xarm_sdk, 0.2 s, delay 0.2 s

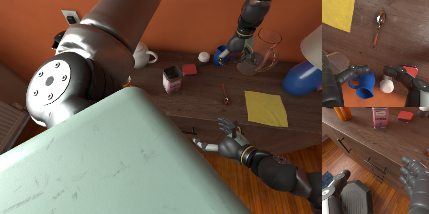R 372 114 108, 8 76 -65, 99 -11 0, 106, tips 0 -63 145, 23 61 147, 0 61 147, -23 61 147. L 660 277 152, 7 -6 -100, -84 54 -9, 24, tips 0 24 129, 23 -99 132, 0 -18 129, -23 -99 132. Camera 118 76 635, 29 39 -87, 80 -60 -1
right.set_servo_cartesian([371.7, 113.9, 107.7, -179.7, -49.7, 83.6])
right.set_gripper_position(715)
right.move_thumb(0.0, -63.0, 145.0)
right.move_index(23.0, 60.8, 146.9)
right.move_middle(0.0, 60.8, 146.9)
right.move_ring(-23.0, 60.6, 146.8)
left.set_servo_cartesian([659.8, 277.1, 152.2, -175.0, -0.8, -122.6])
left.set_gripper_position(165)
left.move_thumb(0.0, 23.9, 128.6)
left.move_index(23.0, -99.2, 132.2)
left.move_middle(0.0, -18.3, 129.4)
left.move_ring(-23.0, -99.2, 132.3)

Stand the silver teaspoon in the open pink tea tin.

right.set_servo_cartesian([371.8, 113.7, 107.7, -179.8, -49.6, 83.6])
right.set_gripper_position(719)
right.move_thumb(0.0, -63.1, 145.0)
right.move_index(23.0, 60.9, 146.8)
right.move_middle(0.0, 61.2, 146.8)
right.move_ring(-23.0, 61.0, 146.7)
left.set_servo_cartesian([666.8, 258.6, 84.9, -179.8, 0.0, -133.4])
left.set_gripper_position(167)
left.move_thumb(0.0, 22.4, 128.3)
left.move_index(23.0, -103.5, 127.9)
left.move_middle(0.0, -20.4, 130.7)
left.move_ring(-23.0, -103.5, 127.9)
